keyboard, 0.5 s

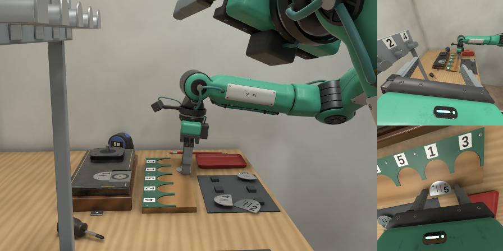R -5 330 1064, -11 99 0, -1 0 100, 70. L 47 -6 494, -40 15 90, 87 36 33, 110. Camera 356, 0 21 98, 100 -1 0

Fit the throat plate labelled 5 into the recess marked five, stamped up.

R> f1 x24
